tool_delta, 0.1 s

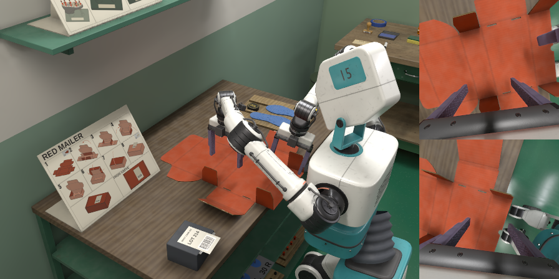R 288 1023 1388, -16 98 11, 88 19 -43, 109. L 60 1021 1429, 1 100 -1, 77 -1 -64, 125. Base. Camera 1106, 0 55 84, 100 0 0

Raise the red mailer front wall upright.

R487511540502499515500 L510481541501500490500 B500500500
